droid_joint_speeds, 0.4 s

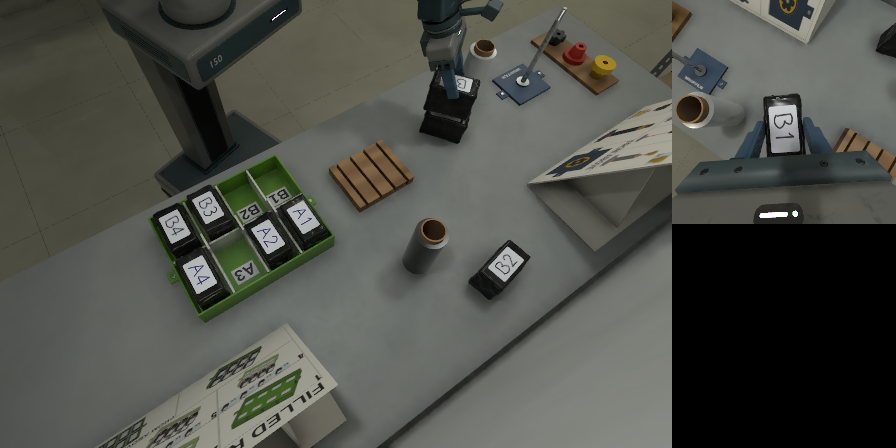R joints 16 44 45 110 100 -27 65, 609 185 156, 42 15 -90, 33 -94 0, 53. Torso joints 563. Camera 792 -460 741, -26 37 -89, 78 62 3

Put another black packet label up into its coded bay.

[0.31, -0.36, -0.12, 0.49, -0.31, 0.23, 0.55, 0.63, -0.001]
